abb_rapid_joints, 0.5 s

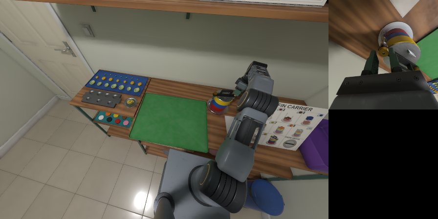R joints 17 60 44 0 75 107, 658 -182 179, 1 0 -100, -83 56 -1, 28. Torso joints 547. Base. Head 14 55. Camera 10 184 744, 55 14 -82, 25 -97 0
MoveAbsJ [16.9,60.2,44.3,0.0,75.2,107.2], vmax, fine, tool0;
g_MoveTo 28.4;
Set_torso [547.3];
Set_base [0.0,0.0,0.0];
Set_head [14.5,55.5];

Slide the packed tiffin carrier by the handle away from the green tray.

MoveAbsJ [16.5,50.1,56.3,2.9,68.7,116.3], vmax, fine, tool0;
g_MoveTo 68.4;
Set_base [-0.1,0.0,0.0];
